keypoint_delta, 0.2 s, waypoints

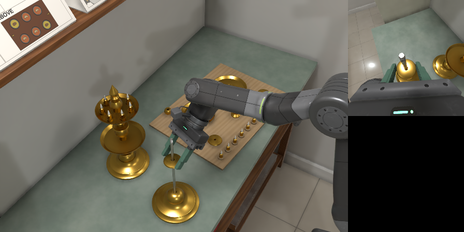R -39 872 678, -51 76 -39, -61 0 79, 53. Base. Camera 1912, -3 72 70, 100 4 0

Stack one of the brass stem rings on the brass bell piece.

R501546500494500508506499493 B500500500
